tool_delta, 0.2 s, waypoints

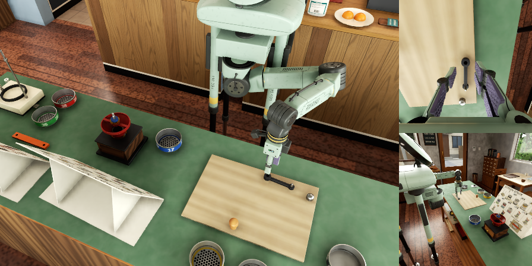R 231 918 686, 0 100 0, 48 1 88, 40. Base. Camera 1812, -2 74 68, 100 2 0

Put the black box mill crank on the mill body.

R500500524 B500500500
